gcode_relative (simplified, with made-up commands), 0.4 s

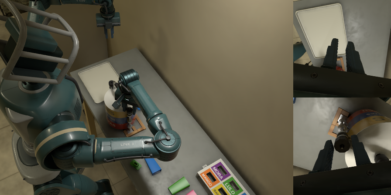R 345 -35 185, 0 0 -100, -69 72 0, 34. L 420 380 247, 0 0 -100, 95 -31 0, 16. Base. Camera 63 -684 1214, 29 53 -80, 90 -44 4

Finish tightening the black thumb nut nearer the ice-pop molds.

T1 G91 G1 X-0.1 Y0.0 Z14.9
